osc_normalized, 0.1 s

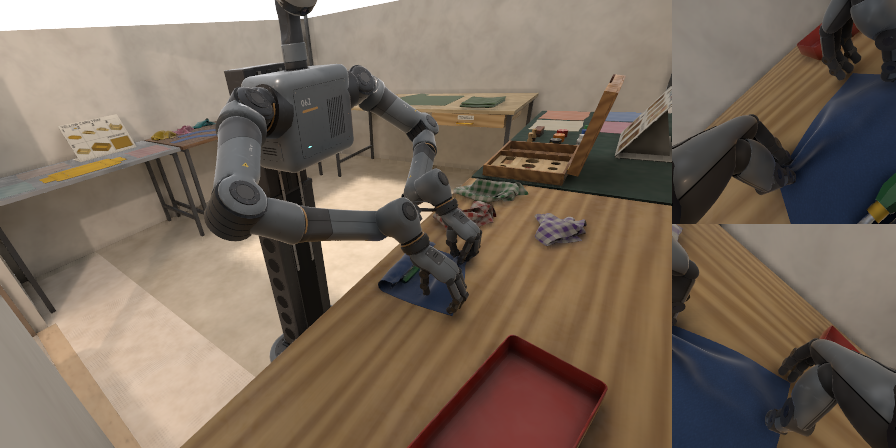R 519 -112 831, -3 1 -100, 100 2 -3, 52, tips 17 12 123, 27 81 125, 6 81 125, -16 81 121. L 500 74 817, 1 -1 -100, -99 15 -2, 0, tips 16 -35 124, 24 -49 125, 6 -49 125, -13 -47 121. Base. Camera 749 -716 1379, -58 66 -47, 78 61 -11

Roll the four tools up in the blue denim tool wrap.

[0.000, 0.000, -0.012, 0.000, 0.000, 0.000, -0.08, 0.000, 0.000, 0.000, 0.000, 0.000, 0.000, 0.000, 0.000, 0.000, 0.000, 0.000, 0.000, 0.000, 0.000, 0.000, 0.000, 0.000, 0.000, 1.00, 0.000, 0.000, 0.000, 0.000, 0.000, 0.000, 0.000, 0.000, 0.000, 0.000, 0.000, 0.000, 0.000, 0.000, 0.000]
